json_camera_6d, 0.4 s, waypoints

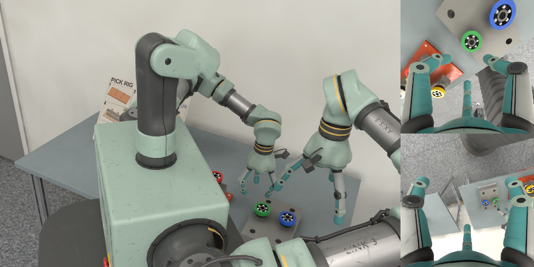R 252 128 837, -7 85 51, -31 -51 80, 142, tips 0 -82 147, 71 41 147, -71 41 147. L 184 179 1264, -7 85 52, 79 36 -50, 68, tips 0 42 147, 37 -21 147, -37 -21 147. Base. Camera 971, 6 -85 -52
{"right": {"position": [0.252, 0.128, 0.837], "rotation": [-0.950, 0.103, -0.295, -0.305, -0.509, 0.805], "gripper": 0.142, "thumb": [0.000, -0.082, 0.147], "index": [0.071, 0.041, 0.147], "middle": [-0.071, 0.041, 0.147]}, "left": {"position": [0.184, 0.179, 1.264], "rotation": [0.611, -0.373, 0.698, 0.789, 0.364, -0.496], "gripper": 0.068, "thumb": [0.000, 0.042, 0.147], "index": [0.037, -0.021, 0.147], "middle": [-0.037, -0.021, 0.147]}, "base": [0.000, 0.000, 0.000]}

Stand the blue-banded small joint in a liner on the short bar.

{"right": {"position": [0.252, 0.128, 0.837], "rotation": [-0.950, 0.103, -0.295, -0.305, -0.508, 0.805], "gripper": 0.142, "thumb": [0.000, -0.082, 0.147], "index": [0.071, 0.041, 0.147], "middle": [-0.071, 0.041, 0.147]}, "left": {"position": [0.283, 0.218, 1.247], "rotation": [0.652, -0.355, 0.669, 0.755, 0.381, -0.534], "gripper": 0.068, "thumb": [0.000, 0.042, 0.146], "index": [0.037, -0.021, 0.147], "middle": [-0.037, -0.021, 0.147]}, "base": [0.000, 0.000, 0.000]}
